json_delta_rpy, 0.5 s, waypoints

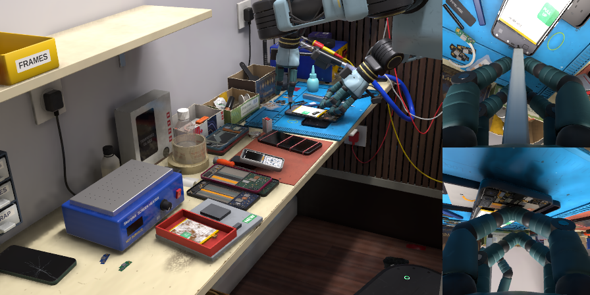R 378 -23 40, 54 47 -70, -66 75 -1, 0, tips 17 -8 128, 19 0 126, -19 6 130, -19 -3 128. L 508 15 80, 9 5 -99, -69 72 -2, 9, tips 18 14 131, 19 -11 131, -19 -6 130, -19 7 130. Base. Camera -528 1255 645, 66 -62 -42, -70 -71 -5

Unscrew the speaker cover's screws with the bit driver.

{"right": {"position": {"x": 1.2, "y": -0.9, "z": -9.2}, "rotation": {"roll": 0.0, "pitch": 0.5, "yaw": -0.1}, "thumb": {"thumb_x": 1.8, "thumb_y": 9.9, "thumb_z": -4.2}, "index": {"index_x": 0.0, "index_y": -12.0, "index_z": -6.5}, "middle": {"middle_x": 0.0, "middle_y": -19.7, "middle_z": -12.0}, "ring": {"ring_x": 0.0, "ring_y": 17.4, "ring_z": -10.5}}, "left": {"position": {"x": 0.9, "y": 0.1, "z": 1.5}, "rotation": {"roll": 0.2, "pitch": 0.0, "yaw": 0.2}, "grip": 0.00, "thumb": {"thumb_x": 0.0, "thumb_y": -17.4, "thumb_z": -8.0}, "index": {"index_x": 1.0, "index_y": 25.2, "index_z": -14.1}, "middle": {"middle_x": 0.0, "middle_y": 21.4, "middle_z": -13.1}, "ring": {"ring_x": 0.0, "ring_y": -21.4, "ring_z": -13.1}}, "base": {"forward": -0.1, "left": 0.0, "turn_left": 0.0}}
